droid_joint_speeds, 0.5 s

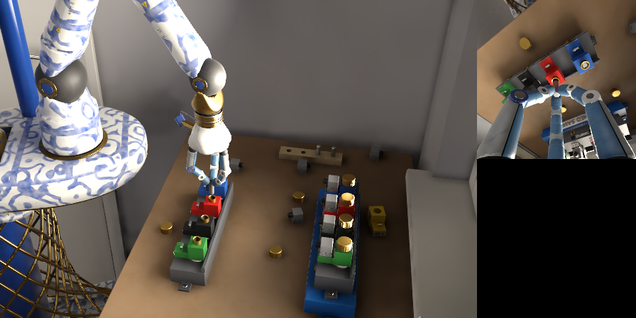R joints 28 18 0 126 1 36 -40, 374 -170 964, 1 1 -100, 98 19 1, 7, tips 0 -12 146, 10 6 146, -10 5 146. Torso joints 586. Base. Camera 301 -1218 1758, 10 81 -58, 99 -13 0

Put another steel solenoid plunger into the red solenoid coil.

[0.01, 0.02, 0.00, 0.00, 0.00, -0.02, -0.01, 1.00, 0.000, 0.000, 0.000, 0.000, 0.000, 0.000, 0.000, 0.000, 0.000, 0.000, 0.000, 0.000, 0.000]
